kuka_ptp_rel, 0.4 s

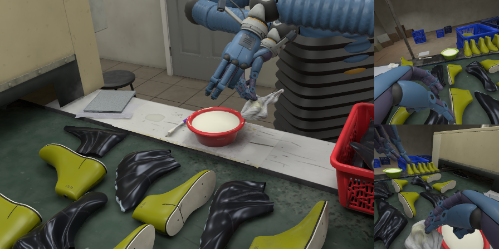R joints 85 -9 -91 105 -153 91 -43, 514 438 956, 21 58 -79, 97 -23 9, 0, tips 15 35 144, 23 43 142, 6 47 143, -9 36 57. L joints 114 86 -103 120 -128 78 -68, 663 574 1064, 46 -20 -87, -42 -91 -2, 50, tips 15 -9 144, 23 -74 142, 7 -74 142, -9 -32 71. Torso joints 332. Camera 887 1419 1452, -15 -86 -49, -97 21 -7

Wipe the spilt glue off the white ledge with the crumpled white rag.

L: GRIP(50.3)
